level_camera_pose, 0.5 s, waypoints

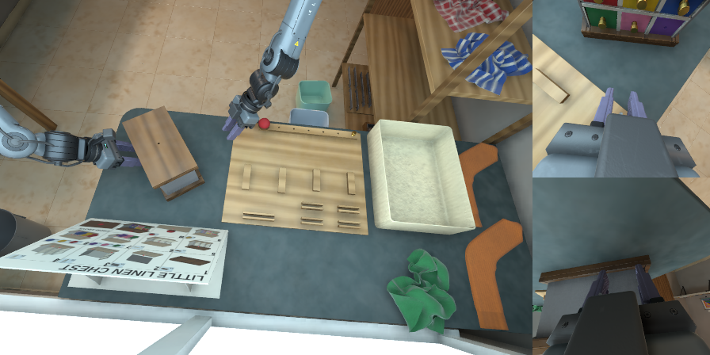R -371 751 375, 52 79 31, -52 1 85, 50. L -74 730 460, -51 82 -25, -44 1 90, 28. Base. Camera 796, 6 92 38, 100 -7 0
R407688344552579531448501585050 L482682365449582475456501590028 B500500500

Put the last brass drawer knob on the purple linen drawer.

R406688345552579532448500585050 L519679369487599496472500596028
